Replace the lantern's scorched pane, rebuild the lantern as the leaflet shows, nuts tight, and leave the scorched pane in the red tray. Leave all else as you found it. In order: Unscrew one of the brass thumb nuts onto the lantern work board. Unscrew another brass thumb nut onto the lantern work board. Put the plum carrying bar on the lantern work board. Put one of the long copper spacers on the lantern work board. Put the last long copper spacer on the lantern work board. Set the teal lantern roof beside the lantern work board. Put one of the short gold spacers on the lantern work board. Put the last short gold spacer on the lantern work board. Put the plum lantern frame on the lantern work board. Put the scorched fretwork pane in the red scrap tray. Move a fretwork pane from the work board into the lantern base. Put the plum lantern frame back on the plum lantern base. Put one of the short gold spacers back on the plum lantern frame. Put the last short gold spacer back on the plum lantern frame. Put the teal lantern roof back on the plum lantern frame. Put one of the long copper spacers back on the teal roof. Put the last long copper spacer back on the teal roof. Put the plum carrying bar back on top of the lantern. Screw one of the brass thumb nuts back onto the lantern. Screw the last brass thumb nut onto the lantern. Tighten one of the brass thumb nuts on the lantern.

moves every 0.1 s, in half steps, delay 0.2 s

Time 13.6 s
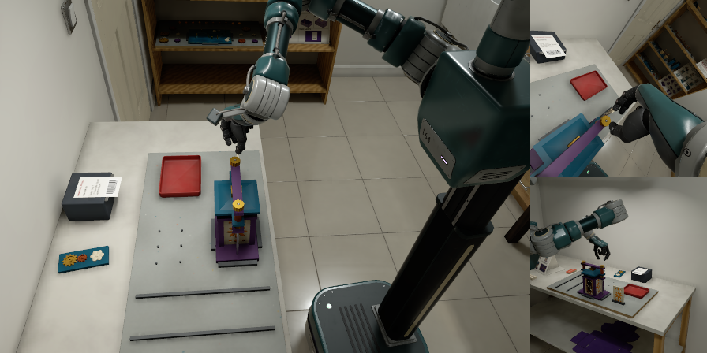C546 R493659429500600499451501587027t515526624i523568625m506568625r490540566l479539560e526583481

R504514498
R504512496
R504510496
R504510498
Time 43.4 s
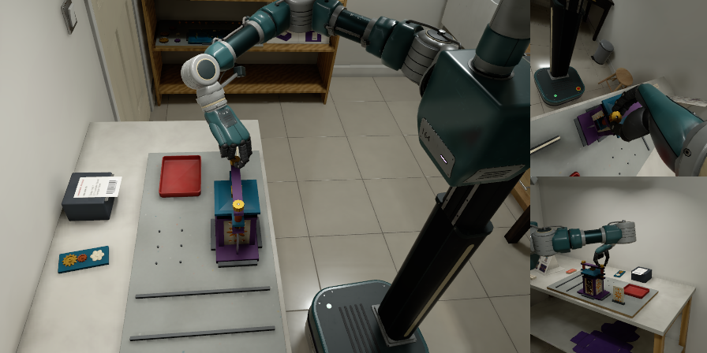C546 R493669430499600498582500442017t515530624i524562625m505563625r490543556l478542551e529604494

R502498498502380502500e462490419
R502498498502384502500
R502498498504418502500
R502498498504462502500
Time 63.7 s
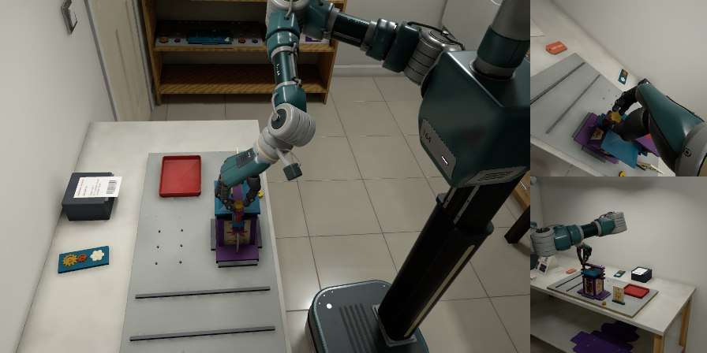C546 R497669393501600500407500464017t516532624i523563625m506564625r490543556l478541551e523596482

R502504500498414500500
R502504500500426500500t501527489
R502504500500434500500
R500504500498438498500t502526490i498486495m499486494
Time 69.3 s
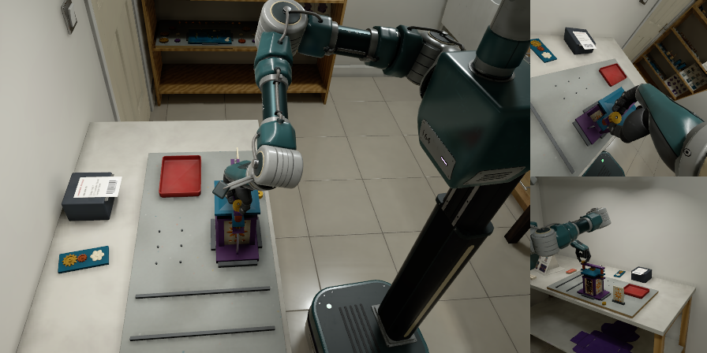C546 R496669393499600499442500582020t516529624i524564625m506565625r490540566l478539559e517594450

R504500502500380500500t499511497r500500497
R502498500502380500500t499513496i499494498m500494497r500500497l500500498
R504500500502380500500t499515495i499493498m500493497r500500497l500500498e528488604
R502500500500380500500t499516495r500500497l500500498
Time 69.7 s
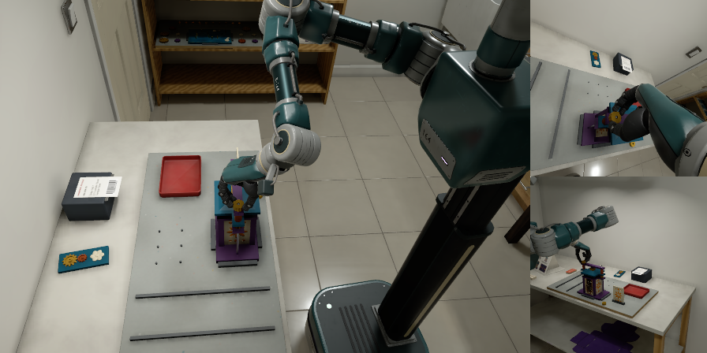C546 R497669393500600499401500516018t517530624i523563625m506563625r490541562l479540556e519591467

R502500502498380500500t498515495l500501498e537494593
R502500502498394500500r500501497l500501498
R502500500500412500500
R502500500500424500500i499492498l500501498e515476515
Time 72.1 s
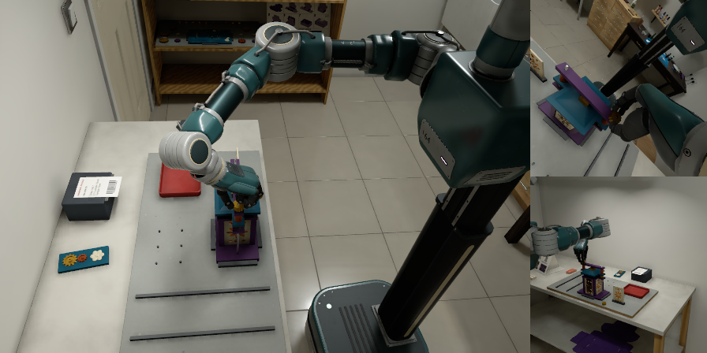C546 R496669393500600498593500537018t515530624i524563625m506564625r490543556l478542551e516607448

Rt498512496i499495498m500494498
R502500498502506502500t499506498i500497499m500497499
R502500498500518502500t500499500i500499500m500499500
R504500498500550502500i500501500m500501500e499502530
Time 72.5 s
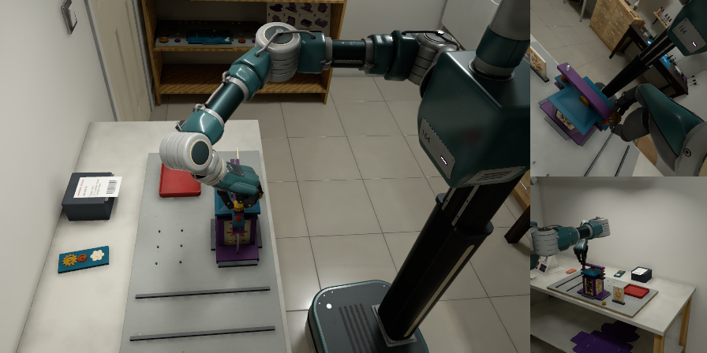C546 R496669393500600499593501536019t515530624i524563625m506564625r490543556l478542551e516607447

R504500500500582502500t500498500i500502500m500501500
R502500500500606502500m500501500e506504580
R502500500498616500500
R504498502498618500500e520498609
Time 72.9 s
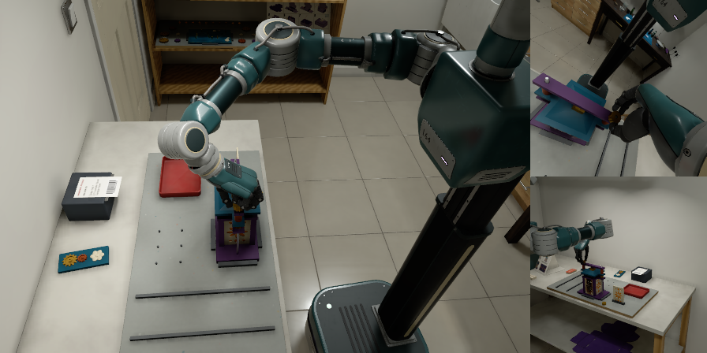C546 R496669393498600500599502487023t515528624i524565625m506566625r490543556l478542551e516608458

R504500502498620500500i499500500
R504498500500620500500m500501499r500499502l500499501e536478601
R504498498498618500500
R504498498498604502500l500500501e533458567
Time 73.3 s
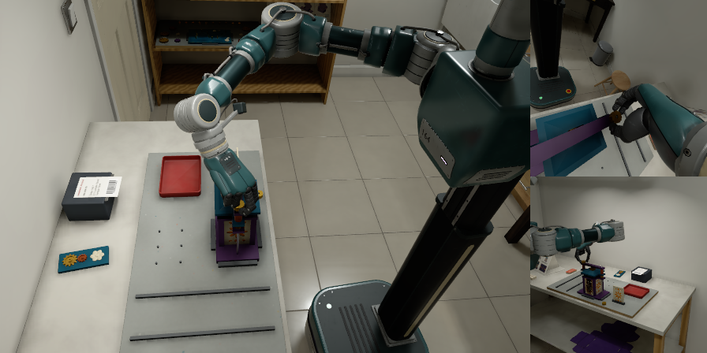C546 R496669394499600501557501418024t515527624i524566625m506567625r490542556l478542551e521606479

R504500498498592502500r500500501l501500501e526440542
R502500498500582502500
R504500498498570502500e514422499
R504500500498558500500
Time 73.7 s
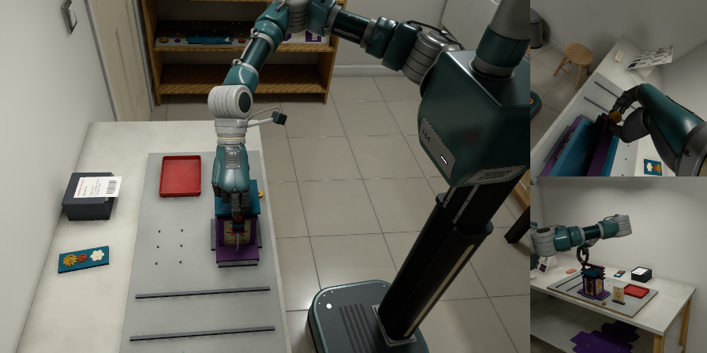C546 R496669394499600500494500400024t515527624i523566625m506567624r490542558l478541552e526594488

R504498500500552500500e506444481
R504498500500550500500e503476492
R504500498500556500500e499516508
R502500498500568500500
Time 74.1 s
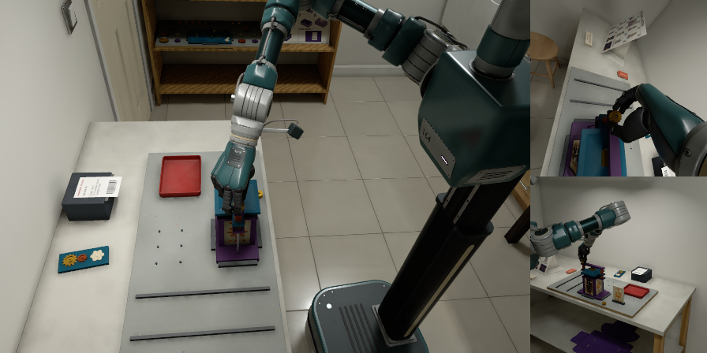C546 R496669394499600500457499410024t515527624i523566625m506567625r490542558l478541552e528583485

R500498498500576502500
R500498496500586502500
R502498496500602502500i500499500
R502498496498614502500e466512419
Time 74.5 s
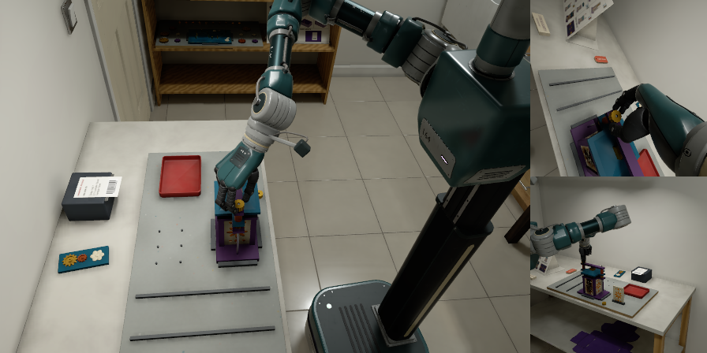C546 R496669394499600500419499442024t515527624i523566625m506567625r490542558l478541552e526590485

R504498496500620502500
R502498496500620502500e468512395
R504500496500620500500
R502500498500616500500t500500501i500496500m500496501r500498508l501498507e481526407
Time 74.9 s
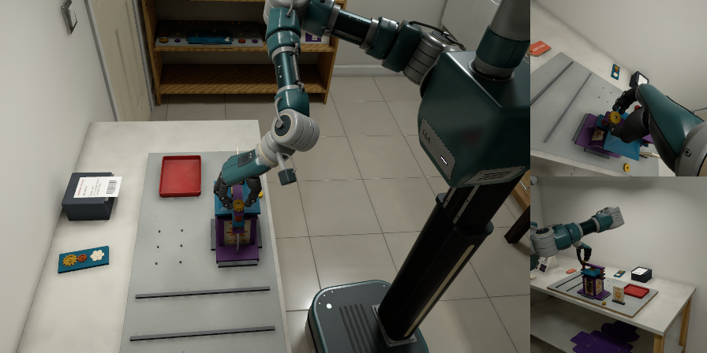C546 R496669393499600499402499519025t515527624i524566625m506567625r490542558l478541552e519592467

R504502498502610498500t501499501e490516413
R504500498502592498500i500496500m500496500r500499506e497494426
R504500498502558498500t501504499i500499499m500499499
R504498500502506500500t501511497i499496499m500496498r500501498l500500499
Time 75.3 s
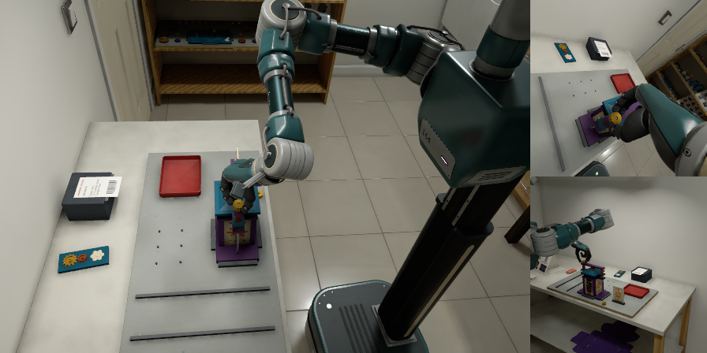C546 R496669393498600499441500581023t515526625i524563625m506564626r490540566l479539559e517595450

R506500499500446500500t501518495i499493498m500493497r500500497l500500497
R504498500500402500500t501518495i499492498m500491497r500500497l501500497
R504498502502382498500i499491497r500500497l501501497
R504498502502380500500m499491497r500500497
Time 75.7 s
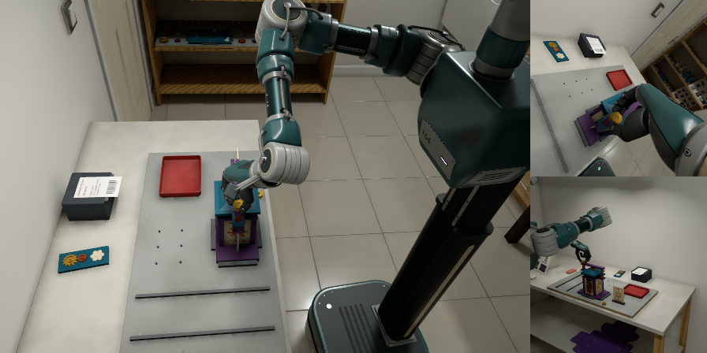C546 R496669393498600499423499563018t517530624i524562625m507564625r490540563l479539557e517593454

R504500502500380500500t499516495r500500497l500500498e524490608
R504500500500380500500t498517495r500500497l500500498
R504500502502378500500e538488601
R502500502500386500500r500501497l500501498
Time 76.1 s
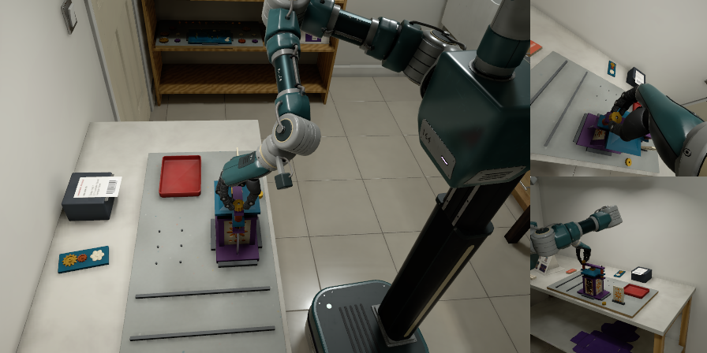C546 R497669393499600500401499486017t518530624i524561625m506563625r490540560l479539554e521590474

R502500502500404500500
R502500502500420500500e519478528
R502502502500428498500t497515495r500501499l500501499
R502500502500436498500
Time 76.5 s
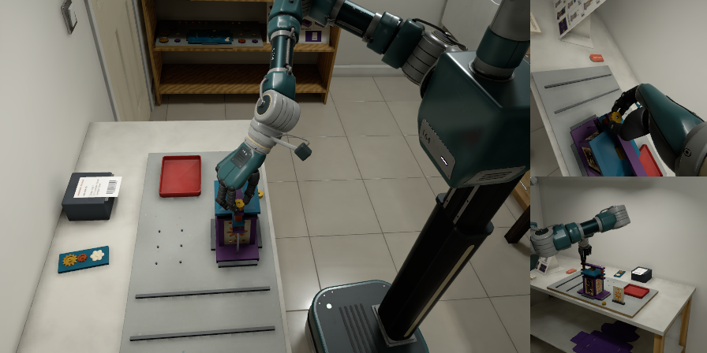C546 R497669393499600500433499426017t517531624i524562625m506564625r490541557l479540552e527587486

R500500500500442500500e503504508
R500500500500446500500t497515495m500490496r499501499e498544520
R500500500498446500500
R500500500498440500500
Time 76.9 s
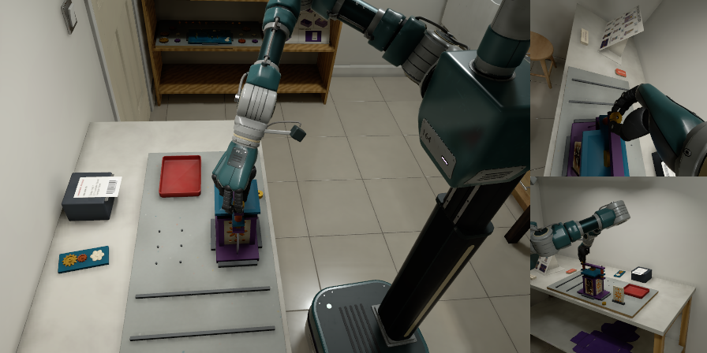C546 R497669394499600500469500405017t516530624i524561625m506564625r490542557l478541551e528587487

R500500498500430500500
R500500498500422498500
R500500498500410498500e474556458
R500500498500394500500
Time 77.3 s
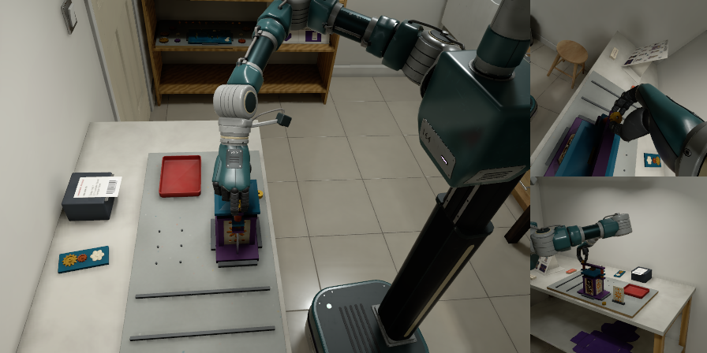C546 R496669394498600500514500401017t516530624i524561625m506564625r490542556l478541551e525600487

R500500496500382500500e463530409
R500498496500380498500
R500498496500380498500e469512386
R502498496500380500500
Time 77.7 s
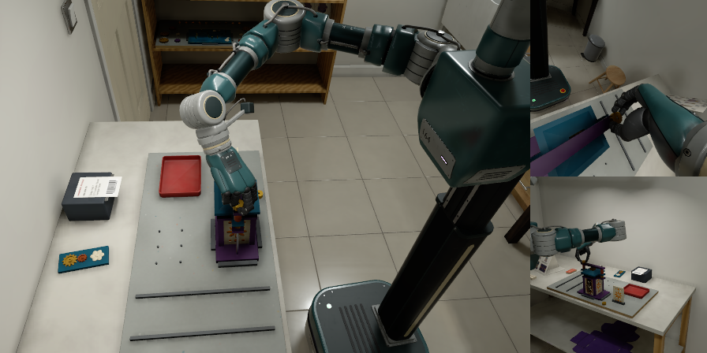C546 R496669394498600500579501439017t516530624i524561625m506564625r490542556l478541551e519607472

R502498496502378500500e485496389
R501498494502380500500
R501498494502408500500
R503498494502452500500
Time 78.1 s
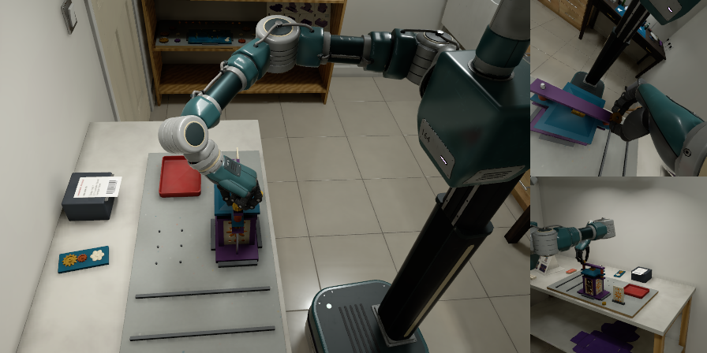C546 R496669394498600499599502517017t516530624i524561625m506564625r490542556l478541551e516607452

R504498498
hold
hold
R503498494500508500500t498515496i498493498m500492497
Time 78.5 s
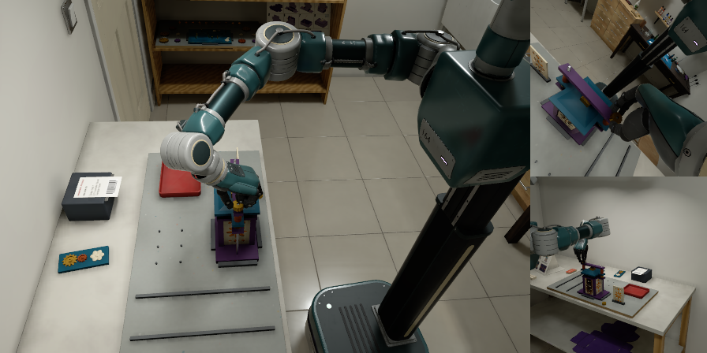C546 R496669394499600500593501537017t516530624i524561625m506564625r490542556l478541551e516607448

R504498496498520500500t499507498i499497499m500496498
R504498496498550500500t501500500i500501500m500501500e499502530
R504500498498582500500t501499500
R504500500500604500500t501499500i500502500m500501500e506504580
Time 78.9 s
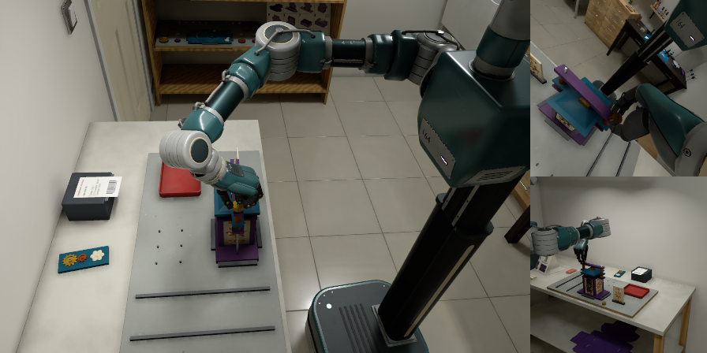C546 R496669393498600499598502522019t515529624i524561625m506565625r490542556l478541551e516607450

R504500500498614500500t500498500i500501500m500502500
R504498500498618500500m500502500e520498607
R504498500498620500500
R504498500498620500500
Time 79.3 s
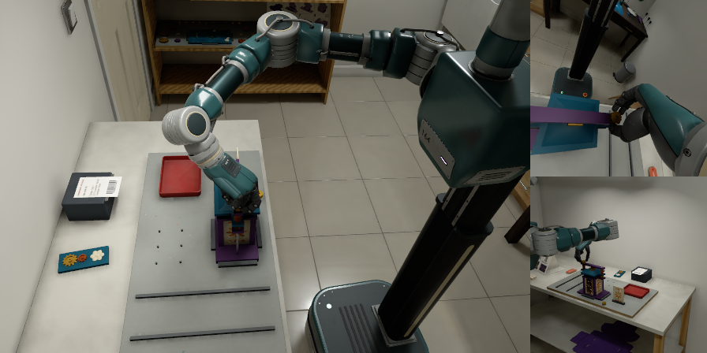C546 R496669393498600500586501448023t515527624i524564625m506567625r489542556l478541551e518608469

R504500500498618500500e537466589
R504500498498604500500t500501500
R504500498500592502500i500502500r500499502l500499502e526434540
R504500498500582502500e520424516
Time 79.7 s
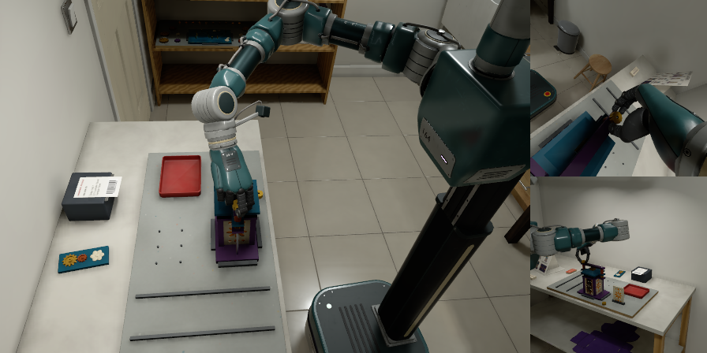C546 R496669394499600500522500403024t516527624i524564625m506567625r489542556l478541551e524601486

R502498498498568500500
R504498498498556500500t500499500i500501500r500498503l501499503e510426483
R502500500500552500500i500501500r501498503l501498503e506438475
R504498500500550500500r501498503l501498503e505464485
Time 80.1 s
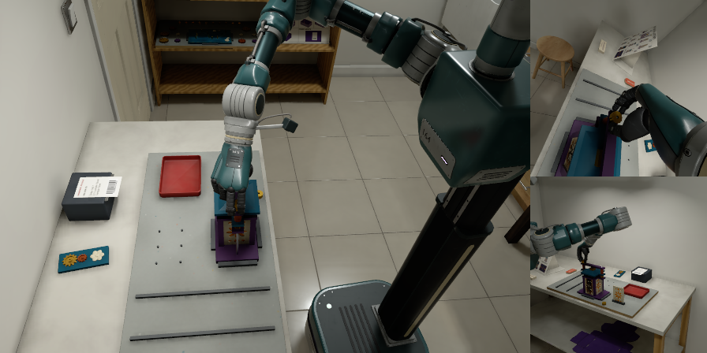C546 R496669394499600499474499403024t516527624i524566625m506567625r490541559l478540554e527586487

R506500497500554500500r500500502l501499502e499514506
R504500498500566500500r500500502
R500500498500576502500m501500500l500500501
R500498498500586502500r500500502l500500501
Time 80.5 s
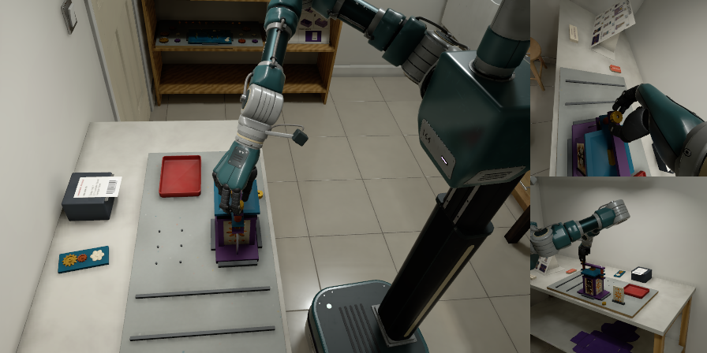C546 R497669394500600500440500420026t516526624i524567625m506568625r490539563l479538557e527585486

R500498496500600502500
R502498496500612502500i499500500r500501501l500501501e466510421
R502498496500618502500r500501501
R502498496500620500500l500501501e468512397
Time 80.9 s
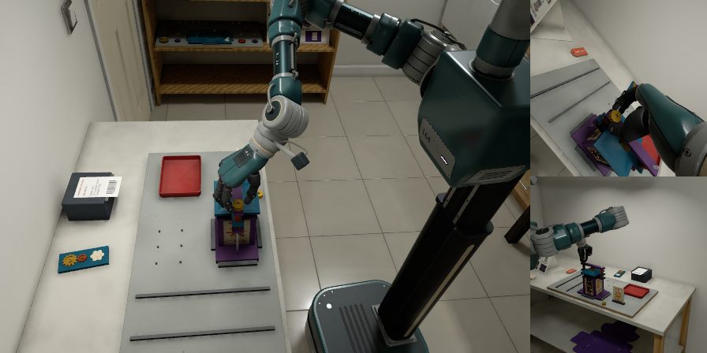C546 R497669394499600499403499475026t516526624i524567625m507568625r490539564l479538558e523590477

R504500498500620500500r500500501
R504500498502618500500t499504500i500496500m500495500r500500501l500500501e480522401
R504500498502612498500
R504500498502594498500t500504500i500496500m500495500e495508428
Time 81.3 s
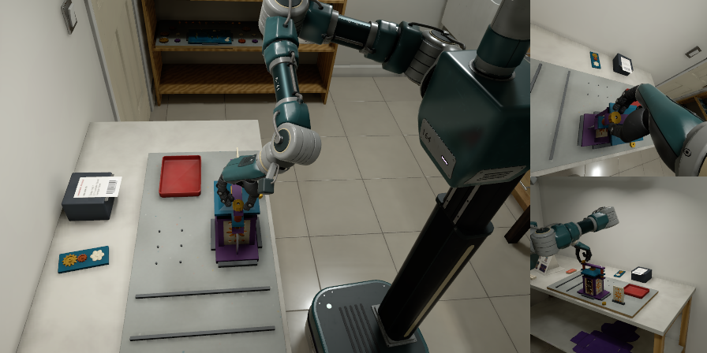C546 R496669393498600498416499554024t515527624i523566625m507567625r490540565l478539559e517594458

R504500498502562498500i500499500m499498499
R504500498502514500500t502509498i499496499m499495498r500500499l501500499e502482482
R504500500500450500500t503517495i499493498m499492497r500500497l501500497
R504500500500404500500t503518494i499491497m500491496
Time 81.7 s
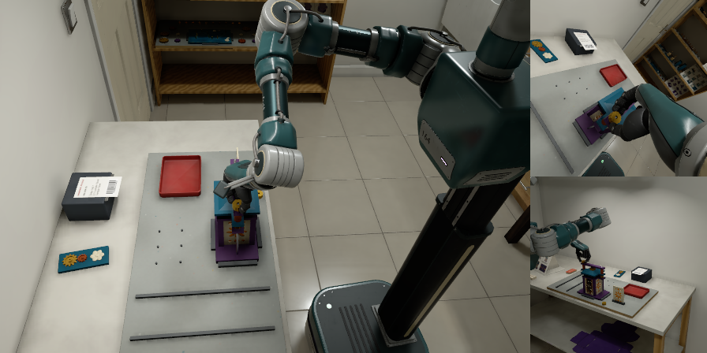C546 R496669393499600499447500585020t514529625i524564626m506564626r490540566l479539559e517594448

R504498500500384500500t502518494i499490497m500490496r500500497l501500497
R502500500500382500500r500500497l501500498
R502498500500380500500t499517495l500500498
R504500498502380500500r500500497l500500498e530490606
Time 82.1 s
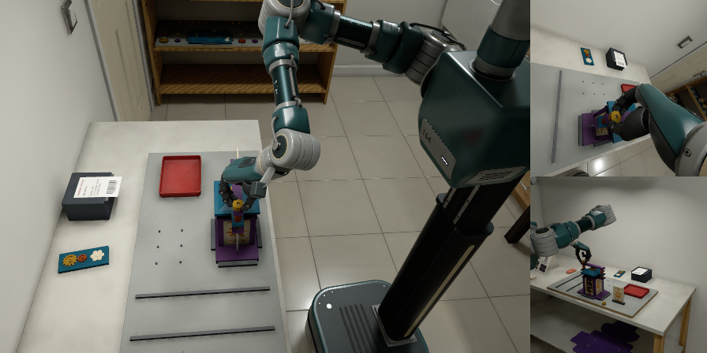C546 R496669393499600499404499528017t517531624i524563625m506563625r491540562l479539556e519590463

R504500498500380500500
R504500500500388500500t499518494r500501497l500501498e534492579
R504500500500404500500
R504502500500420498500e519478526
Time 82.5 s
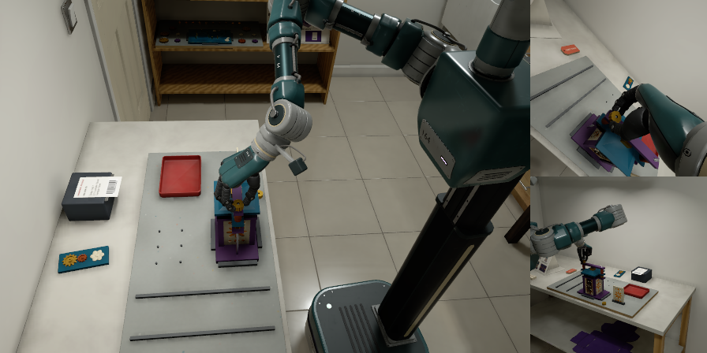C546 R496669394499600500414499449017t516531624i524563625m506563625r491540559l479539553e525588482

R504502500500428498500r499501499l500501499
R504500500498436498500
R502500498498444500500e503506508
R502502498500450500500r500501499l500501499
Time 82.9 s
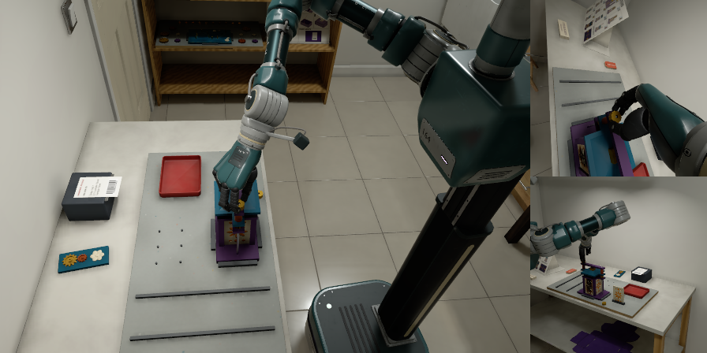C546 R497669394499600500451499413017t515531624i524563625m506563625r490541557l479541552e528583485

R502502498500450500500
R504500498500444500500
R504500498500434500500
R504500498500424500500
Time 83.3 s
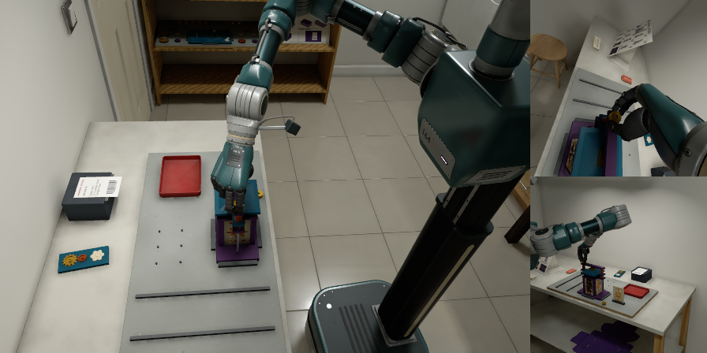C546 R496669394498600499485499401017t515530624i524563625m506563625r490542556l478542551e527591488

R504500498500414500500e477560468
R502500498500398500500
R502500498502386500500e464536417
R502500498502380500500
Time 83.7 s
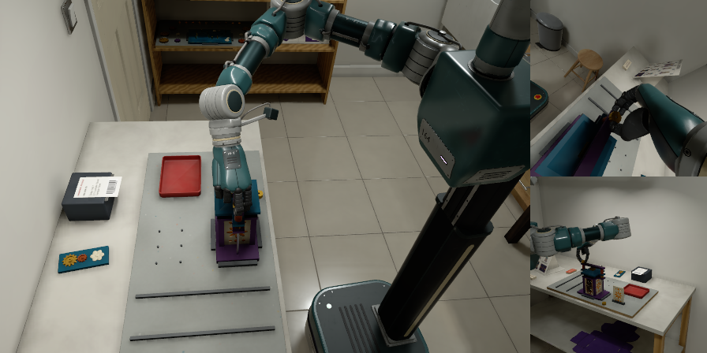C546 R496669394499600499533500406017t515530624i524563625m506563625r490542556l478542551e524601486

R502500498500380500500e470516392
R502500498500380500500
R502498498502380502500e483498389
R502500498502380502500
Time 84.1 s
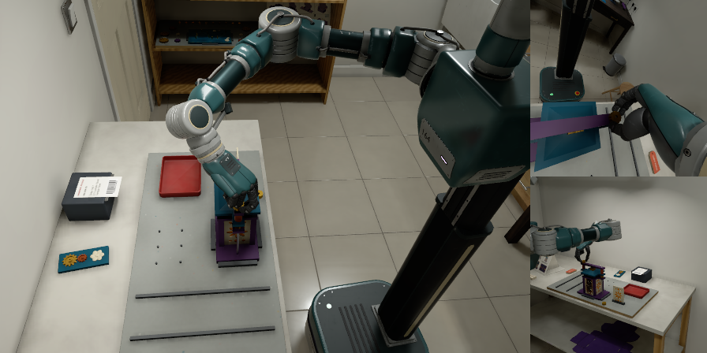C546 R496669393499600498595500470017t515530624i524563625m506563625r490542556l478542551e517608463

R502498498502398502500e496490420
R502498498502440502500
hold
hold
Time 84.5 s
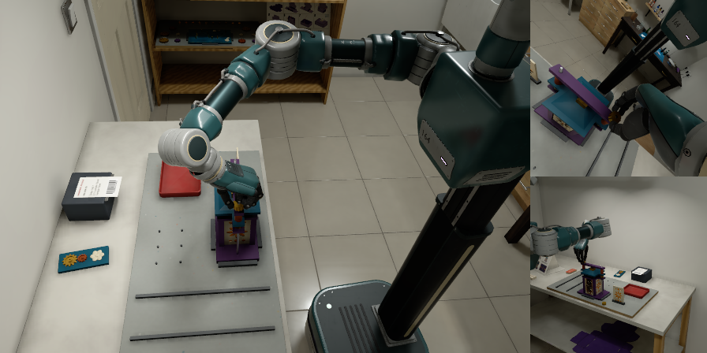C546 R496669393500600498593500535017t516530624i524563625m506563625r490542556l478542551e516606448

R502500500502500504500
hold
hold
hold
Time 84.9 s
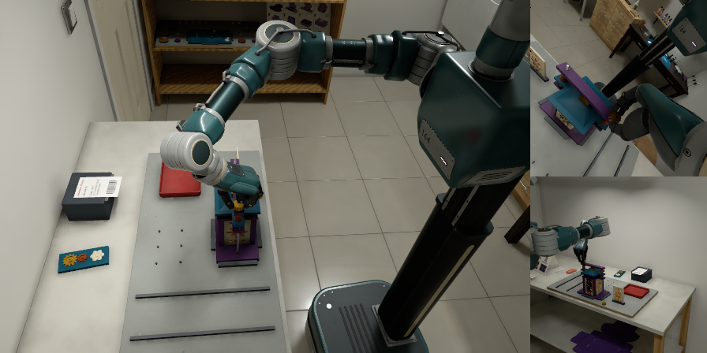C546 R496669393499600499593501537017t516530624i524563625m506563625r490542556l478542551e516606447

hold
hold
R500500500t499518494m500492497r500501499
hold
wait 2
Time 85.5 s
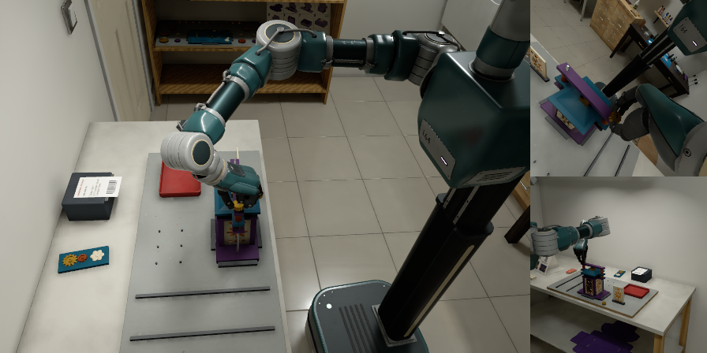C546 R496669393499600499593501537017t514531624i524563625m506563625r490543556l478542551e516606447

R502500500500506500500t500511497i499494498m500494498
R500500500500518500500t500502500i500499500m500499500
R500500500500550500500t500499500i500501500m500501500e499506530
R502502500500582500500t501499500i500502500m500501500
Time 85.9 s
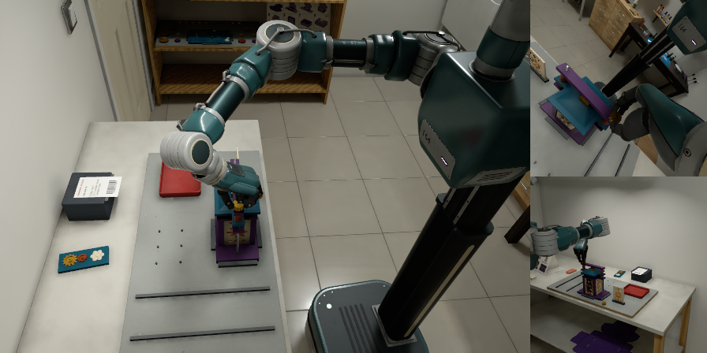C546 R496669393499600499595501532019t514530624i524563625m507564626r490543556l478542551e516607448

R502502500498606500500t501498500i500502500m500501500e506506584
R504500500498616500500t501498500i500502500m500501500
R504498500498620500500m500501499e521494609
R506496497498616500500
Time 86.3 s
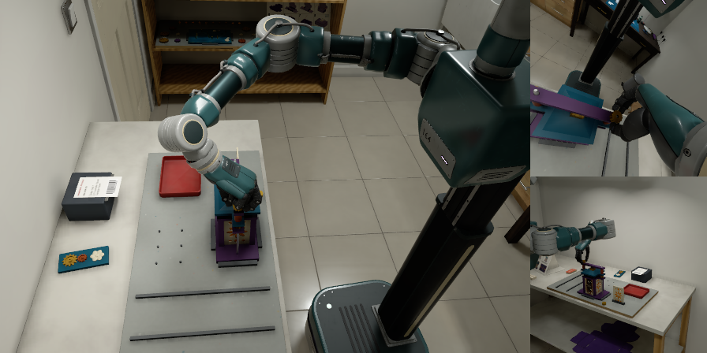C546 R496669394499600500594501467024t514528624i524566625m507567626r490543556l478542551e517608463

R504496498498590500500
R504498498498560500500
R502498496498544500500m500499500
R504498496498540500500e513486529
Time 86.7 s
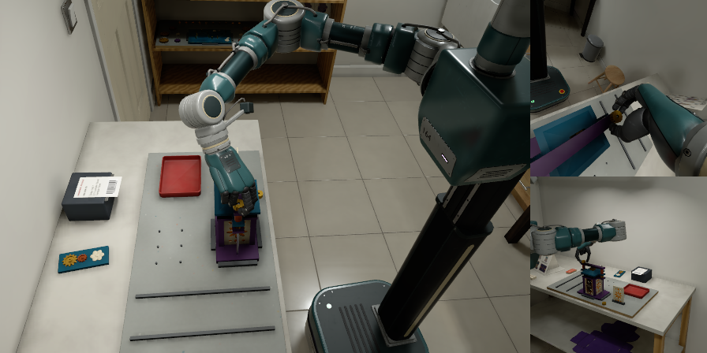C546 R496669394499600499557500418025t514527624i524567625m507568625r490543556l478542551e521606480

R504498498500540500500r500498502l500499502
R504498500500542500500r500499503l500499503
R504500500500556500500r500498507l501498506e517472531
R504500500500572500500l500499504
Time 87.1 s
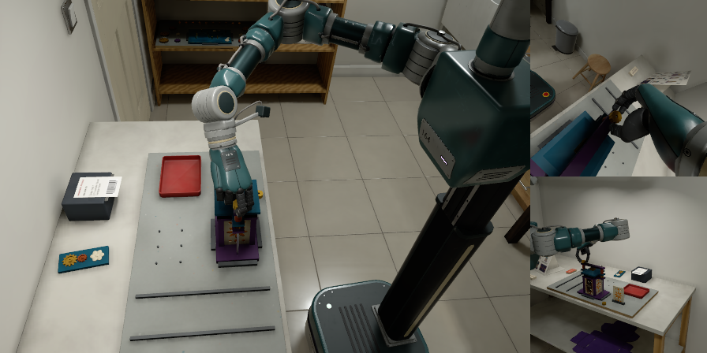C546 R496669394499600499531500405025t514527624i524567625m507567625r490541557l478541552e524603485

R504500500500578500500r500499503l500500503e517424510
R504498498500568500500r500500502l500500502
R504498498500556502500i499500500r500500502
R504500498500550500500
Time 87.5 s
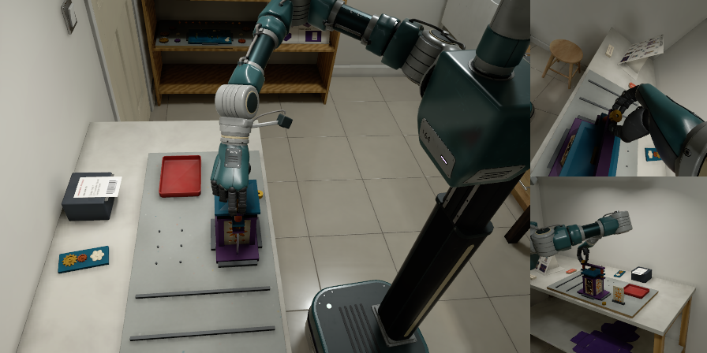C546 R496669394499600499483499402025t514527624i524567625m507567625r490540563l478540557e527589487

R504500500500548500500r500500502l501500501e504460483
R504500498500550500500e501504506
R504500498500560500500l500499501e494554523
R500498498500570500500e490564519
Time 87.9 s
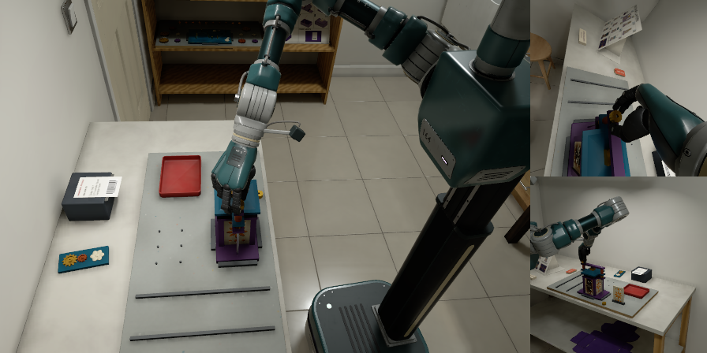C546 R497669394499600499451499413025t514527624i523567625m507567625r490540565l479540559e528581485

R500498498500580502500
R500498496500594502500
R503498494500610502500e465514429
R503498494500618500500
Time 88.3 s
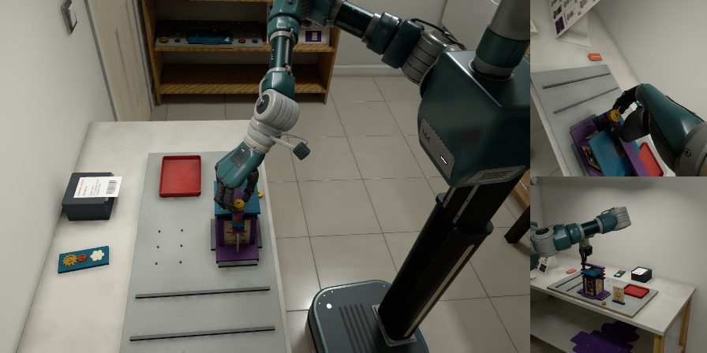C546 R496669394499600499413499451025t514527624i523567626m507567625r490540566l478539559e525591484

R504498496500620500500e466508395
R502500498500620500500
R502500498502618500500t501503500i500497500m500497500e478518400
R504500498502612500500t501500500i500495500m500495500
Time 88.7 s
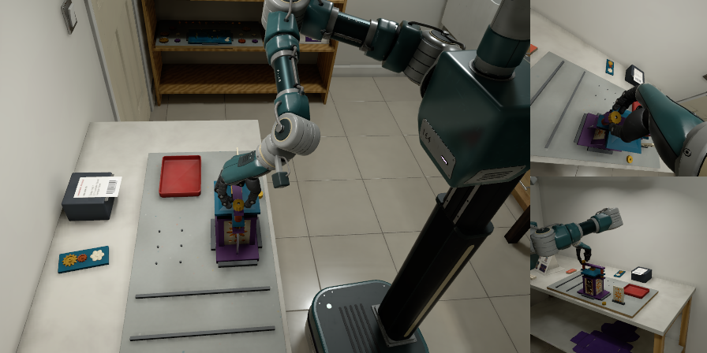C546 R496669394499600498405499531026t514526624i523567625m507567625r490540566l478539559e518594465

R504500498502602498500i500495500m500495500e493512422
R504502498502572498500t501504499i500499499m500500499
Rt501511497i500498498m499498498r500500499l501500499
R504500500500468500500t502518495i499495498m499494497r500500497l501501497
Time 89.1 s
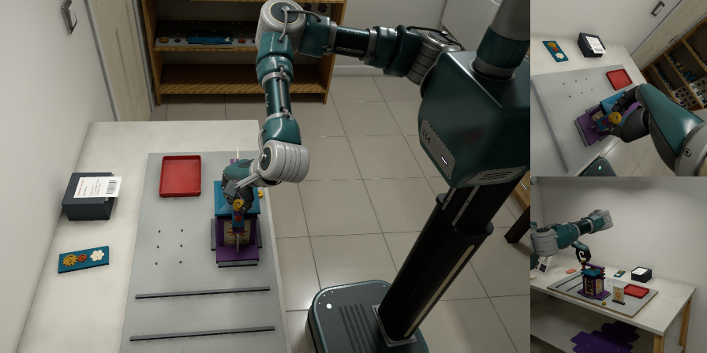C546 R496669393499600499446500584022t515526624i523563625m507564625r490540566l478539559e517597450

R504498500500416500500t502518495i499493498m499491497e505474554
R504498502500386500500r500500497l501500497
R502498502502380500500t499516496i499493498r500500497l500500498e517472589
R502500502502380500500l500500498
